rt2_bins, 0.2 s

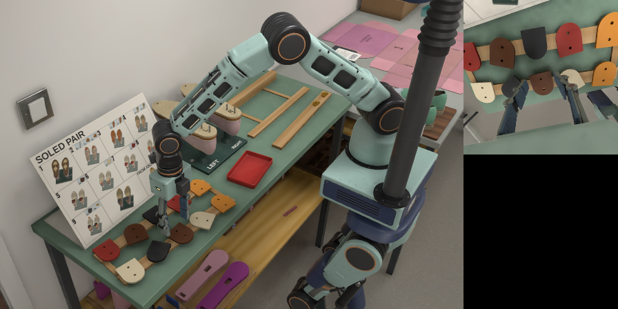R 384 437 55, 0 1 -100, 0 -100 -1, 65. Base. Camera -279 1070 1006, 47 -63 -62, -80 -60 0

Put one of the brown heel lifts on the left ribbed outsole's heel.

0 127 130 122 128 128 128 134 128 128 128
